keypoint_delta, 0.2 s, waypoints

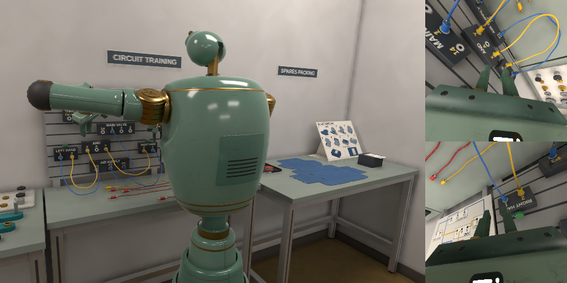R -267 302 1471, -11 85 52, -98 1 -22, 26. L -558 245 1286, -23 85 47, -35 38 -86, 26. Base. Camera 523, 1 20 98, 100 -5 0

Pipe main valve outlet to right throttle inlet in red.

R517501501513500497512500507 L517485499487502472474509478 B500500500
